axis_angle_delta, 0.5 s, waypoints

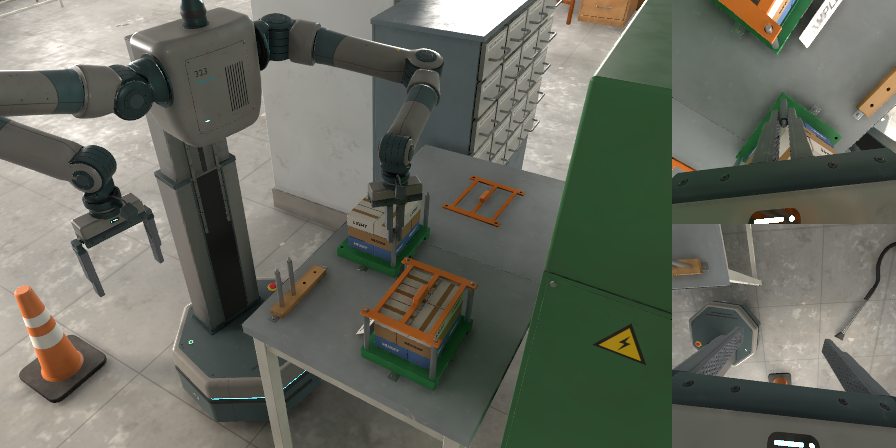R 382 -466 282, 0 0 -100, 0 -100 0, 128. L 605 139 139, 0 0 -100, -55 -84 0, 13. Base. Camera 1342 -755 1070, -58 54 -61, 71 71 -4

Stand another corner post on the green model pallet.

right position: 0.0 0.0 0.0; rotation: -1.00 -0.01 0.04 0.2
left position: 0.0 0.0 -0.8; rotation: 0.71 0.70 0.05 0.4; gripper: 0.0
base: 0.0 0.0 0.0
